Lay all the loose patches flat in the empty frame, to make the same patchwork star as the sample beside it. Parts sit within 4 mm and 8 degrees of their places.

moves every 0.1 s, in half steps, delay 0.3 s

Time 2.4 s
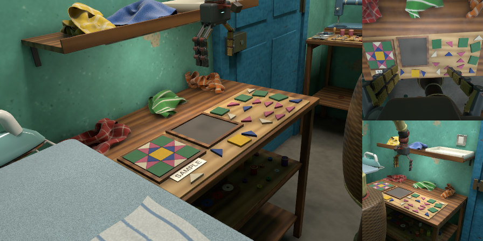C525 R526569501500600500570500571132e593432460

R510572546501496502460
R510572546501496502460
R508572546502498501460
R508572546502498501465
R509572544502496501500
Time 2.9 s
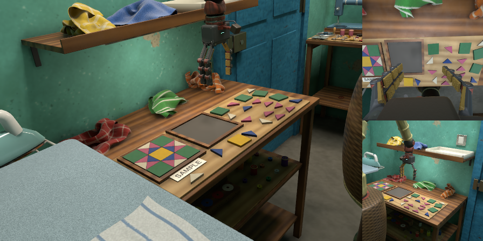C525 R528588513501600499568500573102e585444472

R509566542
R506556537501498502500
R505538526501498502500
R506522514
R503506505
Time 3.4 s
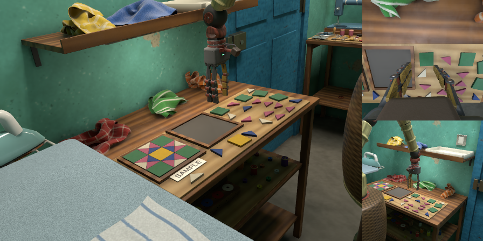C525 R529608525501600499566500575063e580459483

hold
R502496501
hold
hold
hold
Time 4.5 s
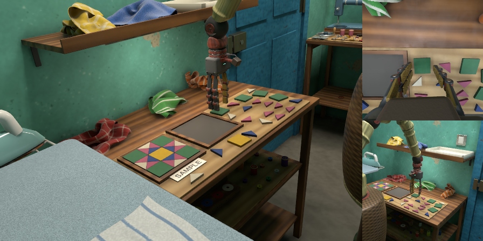C525 R530616528501600500566500575063e578464486

hold
hold
hold
hold
hold
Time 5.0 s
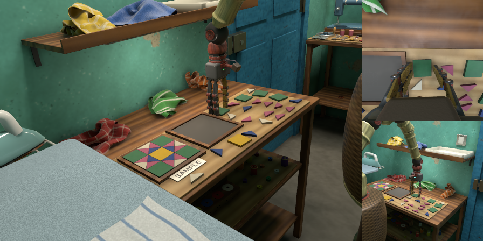C525 R529620528501600500566500575063e577466486

R502496501500500500489
hold
hold
hold
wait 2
R502492499
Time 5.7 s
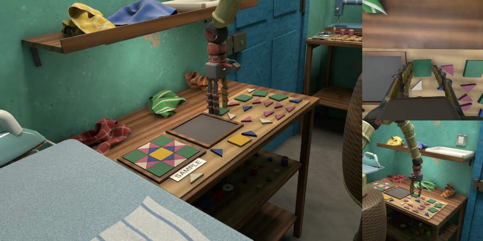C525 R529620528501600500566500575055e577466486

R502480499499500502496
R481470480499502502500
R444466449500504500500
R422472430501506498500
R423482433500506500500
R451492453499504502500
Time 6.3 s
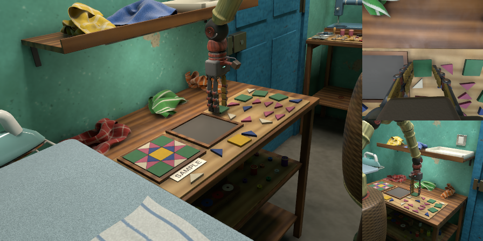C525 R526616525500600499567501575055e575463482

R483496481
hold
hold
R504496501
hold
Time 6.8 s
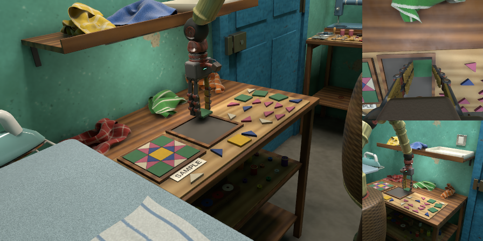C525 R512613513500600500569500572055e570463476

hold
hold
R502504501
R502512501
R502518501
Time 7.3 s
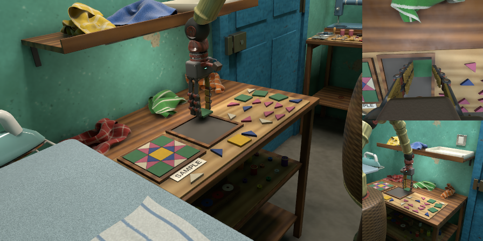C525 R512613513500600500569500572055e570463476

R502514501
R504510499
R504506501
R503502503
R501498504
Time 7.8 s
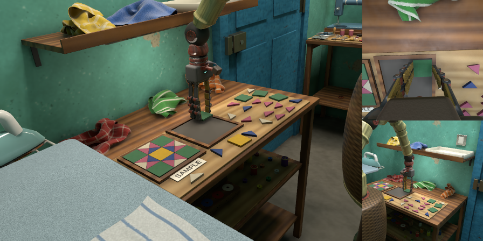C525 R512617513500600500569500572055e569466477

hold
hold
hold
hold
hold
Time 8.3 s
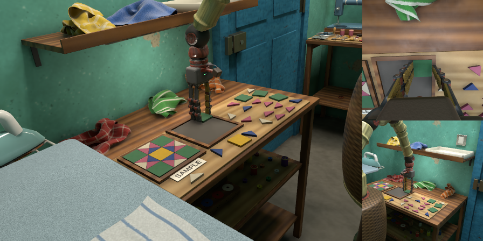C525 R512618514500600500569500572055e568467477

R502496499500500500510
R502496501500500500508
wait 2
R504496499
hold
R502490499
R502480499
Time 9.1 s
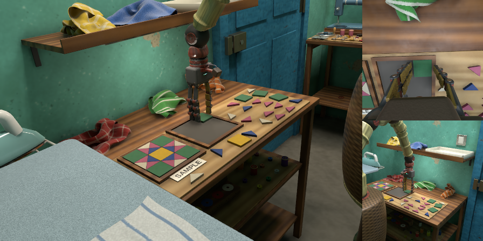C525 R512618514500600500569500572065e568467477

R509476507
R522478519
R542480537
R561480556
R574482568
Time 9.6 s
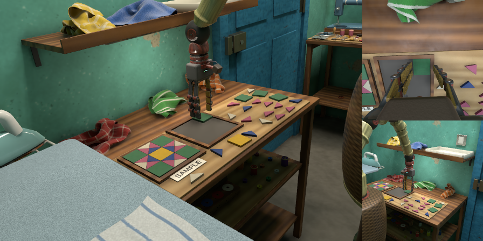C525 R514614516500600500569500572063e570464477

R580486572500502500500
R577488573
R575494573
R576498571501502498500
R578502571
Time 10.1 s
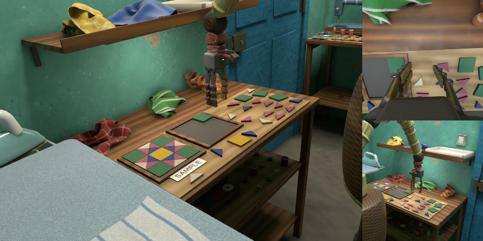C525 R532611534499600499570501572063e582460487

R574506568
R568508562
R553508548
R536504533
R520500516
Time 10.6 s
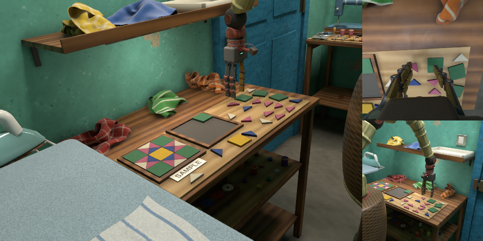C525 R552613552500600499570501571063e593462498

hold
hold
hold
R502498501500502500500
hold
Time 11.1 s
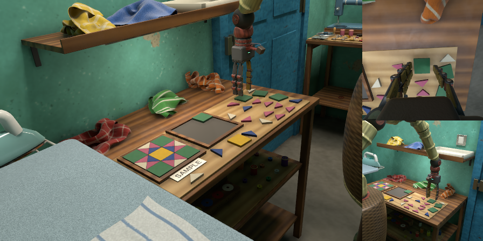C525 R557614557500600499570500571063e595463501

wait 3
R501496498
hold
R501496498
hold
hold
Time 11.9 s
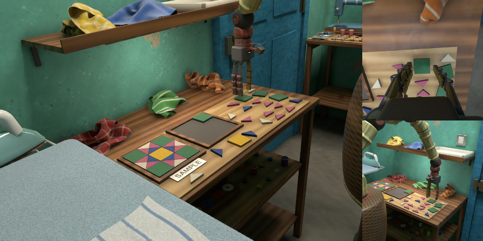C525 R557614557500600499571500570063e595463501

hold
R501506498
R501516498
R502522499
R502520499
R502512499
R502506499
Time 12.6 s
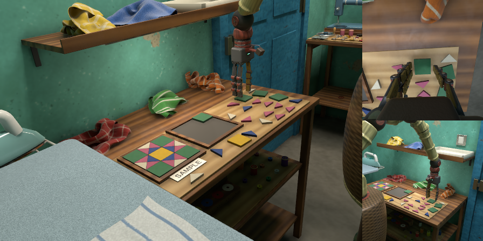C525 R557616557500600499571500570063e594466502

R502502499
hold
hold
hold
hold
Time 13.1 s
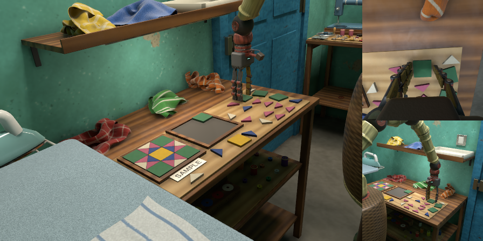C525 R557620557500600499571500570063e594467503

R501496498500500500489
hold
hold
hold
hold
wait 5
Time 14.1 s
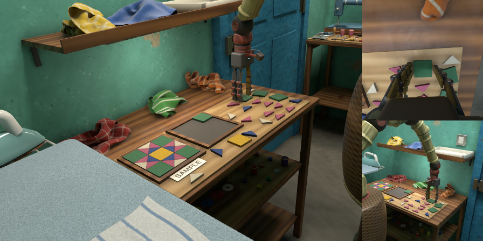C525 R557620557500600499571500570061e594467503

R502492501
R502480499502500501496
R496472493
R483470479
R461470460
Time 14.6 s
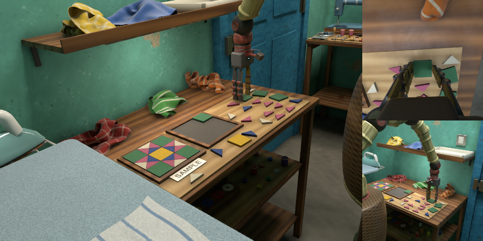C525 R557618557500600500571500570055e594466502

R439474437498498499500
R426478423
R423484420
R424488421
R426490423
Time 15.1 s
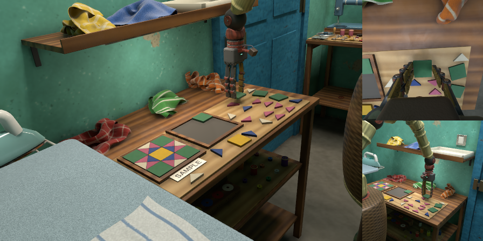C525 R544612544501600500570500571055e588461493

R426490423
R424492423
R424496423499498502500
R424500423
R426504423
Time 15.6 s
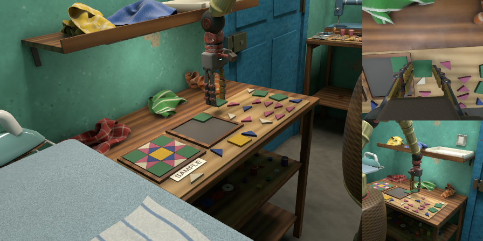C525 R523610523501600500570499571055e576460481

R426504423499500504500
R429504426
R436504432
R450504447
R468502464
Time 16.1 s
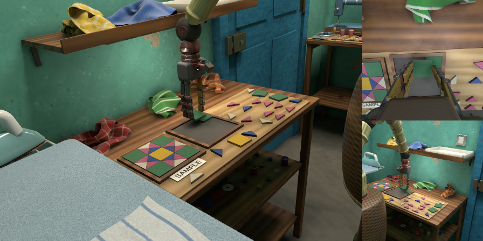C525 R501612503500600500570500572054e565465469

R484498483
R495496495
hold
hold
hold
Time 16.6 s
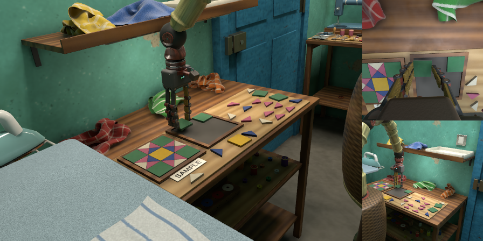C525 R492613494500600500570500572054e560468464

hold
hold
R504496499
hold
R504496501
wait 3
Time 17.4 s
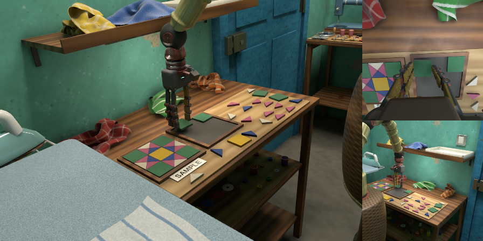C525 R493613494500600500570500572054e561468464

R502504501500498500500
R502512501501496498500
R504516501
R502512501
R502510501499500502500
R502506499
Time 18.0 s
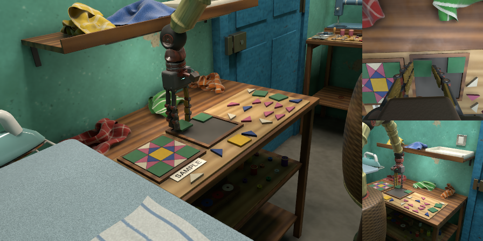C525 R493615494501600500569500573054e559470465

R501502498
R499498498
hold
hold
hold
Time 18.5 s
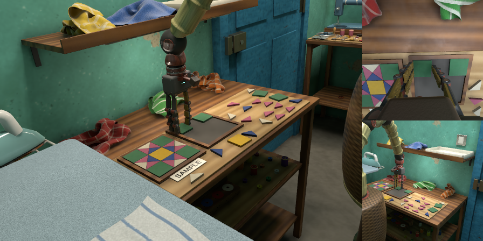C525 R492618495500600499569500573053e559471465

hold
hold
R502500499500500500511
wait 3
R502498501
R502494501
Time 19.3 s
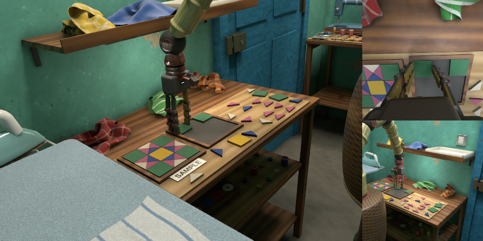C525 R492618494500600499569500573055e559472465

R504488499
R504480499
R510474507500498500500
R524478519
R548484538500496500500
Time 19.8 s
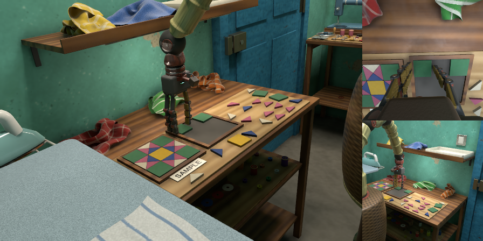C525 R492616494500600500569500573063e559471465

R573484560500494500500
R589484575500492500500
R595486578500492500500
R595490578500492500500
R593490578502492499500
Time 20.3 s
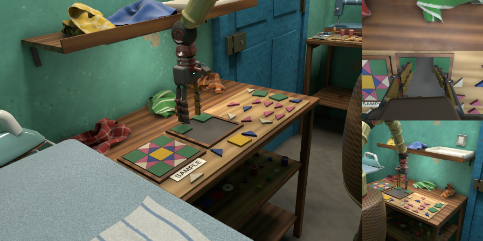C525 R507612507500600499565501576063e568464472

R593492576502492499500
R593492576501492498500
R593496578501492498500
R593498578501492498500
R593500578502492501500
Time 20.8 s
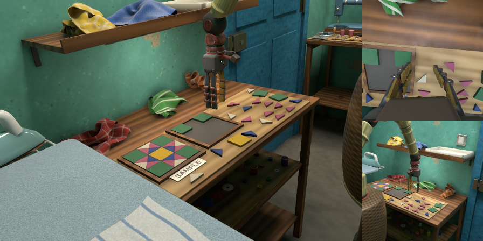C525 R532611528500600499559501581063e582459484

R593502576502494501500
R593504576501494498500
R593506578501492498500
R587506574502492499500
R581504566502494499500
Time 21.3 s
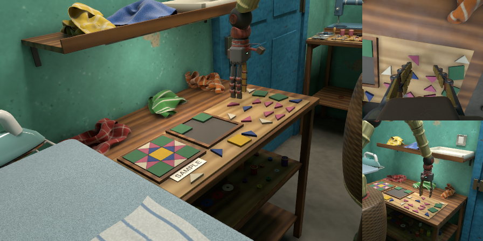C525 R557612548499600499553501585063e596459497

R565502551502494499500
R543500533
R520498516
R507498504
hold
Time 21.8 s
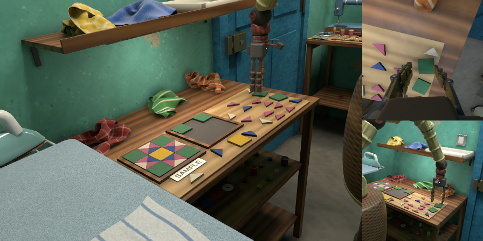C525 R576614564499600499548501588063e606462505

hold
R501496498500500500500
hold
hold
hold
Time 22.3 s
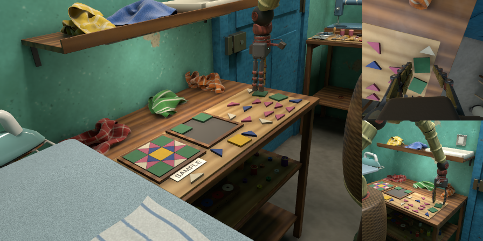C525 R577614565500600500548500588063e607462506

hold
hold
R499496498
hold
R499498498
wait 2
R501506498
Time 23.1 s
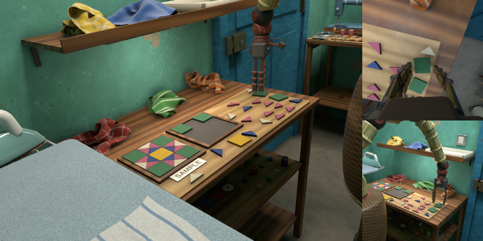C525 R577614565500600500548500588063e606462506

R502516499
R503522497
R501520498
R501512498
R501506498
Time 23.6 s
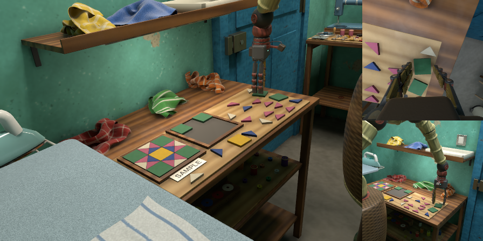C525 R577617565500600500548500588063e606465507

hold
hold
hold
hold
hold
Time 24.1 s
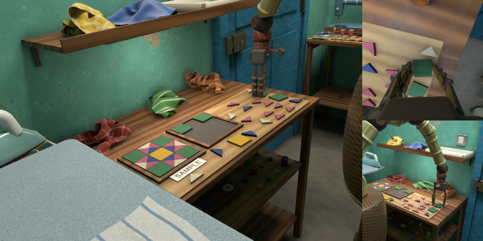C525 R577620565500600500548500588063e605466508

R501498498500500500488
hold
hold
hold
hold
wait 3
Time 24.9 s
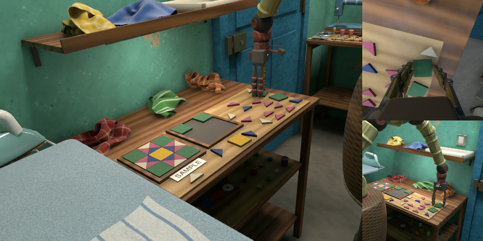C525 R576620565500600500548500588057e605466508

R502490501
R500480500500500500494
R494472490500494500500
R485468473500486500500
R469468448500474500500
R452472418500460500500
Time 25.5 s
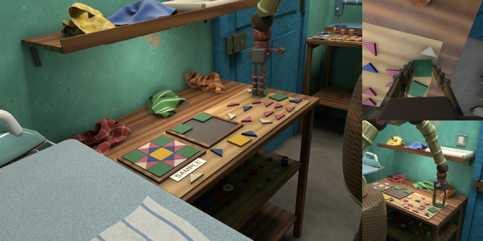C525 R576618565500600500548501588055e605464507

R441478400501450498500
R438484395498448499500
R437488397498448499500
R439490400498446501500
R439494400498446501500
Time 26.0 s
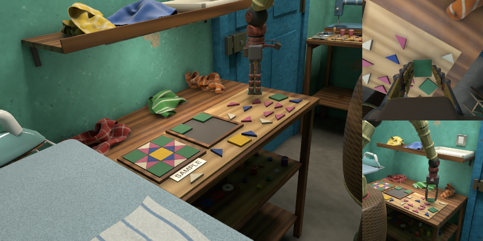C525 R564611546501600500515499599054e598455494

R439500398498448501500
R439502398499448502500
R439504398499446502500
R441506405498450501500
R449508413498454499500
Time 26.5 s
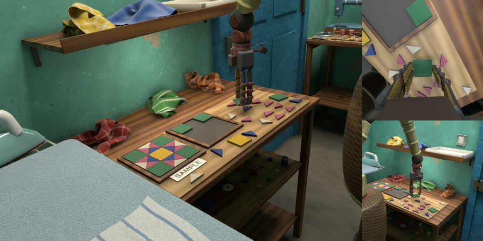C525 R547610519501600500466500594054e587452478

R461506431498464501500
R474504453498476501500
R488500476498488501500
R498498491
hold
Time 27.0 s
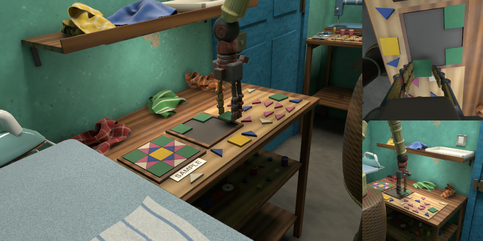C525 R533613496501600500431500572054e578453467

R502498501500500500500
hold
hold
Re490498506
hold
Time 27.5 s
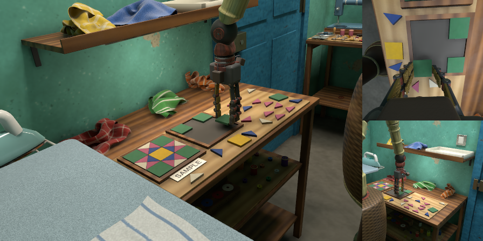C525 R531613494500600499428501570054e578453467

hold
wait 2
R504496501
hold
R504496501
hold
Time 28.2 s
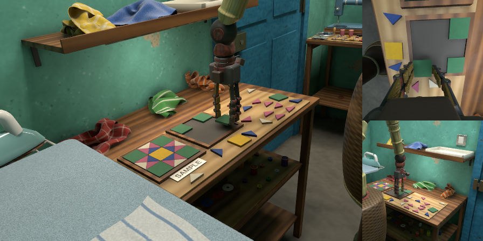C525 R531613494500600500428501570054e577453467

hold
R502504499
R504512499499498502500
R504516499
R502514501
R502512501
